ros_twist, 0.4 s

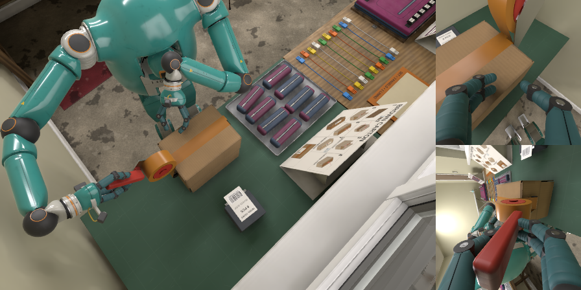R 508 -277 326, -21 85 -48, 9 -47 -88, 19, tips 0 -14 143, 12 23 147, -12 22 148. L 365 -73 216, 54 -37 -75, -58 -81 -3, 40, tips 0 29 145, 12 -28 146, -12 -29 147. Base. Camera 832 -116 1096, -34 16 -93, 47 88 -2

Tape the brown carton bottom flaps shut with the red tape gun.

right_twist: {linear: {x: -0.009, y: 0.046, z: 0.065}, angular: {x: -0.56, y: -0.13, z: -0.01}}
right_gripper: {position: 0.003}
right_thumb: {thumb_x: 0.000, thumb_y: 0.000, thumb_z: 0.000}
right_index: {index_x: 0.000, index_y: 0.000, index_z: 0.000}
right_middle: {middle_x: 0.000, middle_y: 0.000, middle_z: 0.000}
left_twist: {linear: {x: 0.000, y: 0.000, z: 0.000}, angular: {x: 0.00, y: 0.00, z: 0.00}}
left_gripper: {position: 0.043}
left_thumb: {thumb_x: 0.000, thumb_y: 0.000, thumb_z: 0.000}
left_index: {index_x: 0.000, index_y: 0.000, index_z: 0.000}
left_middle: {middle_x: 0.000, middle_y: 0.000, middle_z: 0.000}
cmd_vel: {linear: {x: 0.000, y: 0.000}, angular: {z: 0.000}}
